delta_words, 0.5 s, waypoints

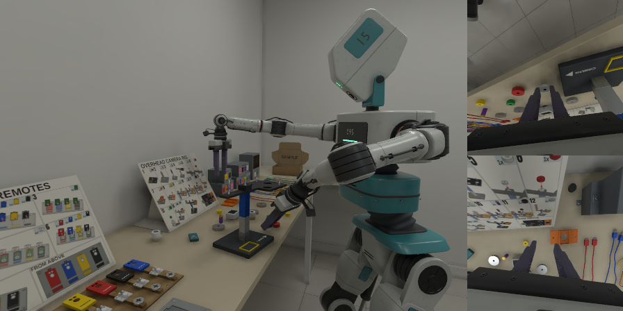R -66 251 1353, 0 100 0, 58 0 81, 46. L 130 394 1019, -46 76 45, -70 -1 -71, 25. Base. Camera 429, 0 12 99, 100 0 0

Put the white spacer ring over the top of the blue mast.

R right 0 close 1 L right 52 up 140 near 104 tipnear 1 ccw 4 close 25 B500500500
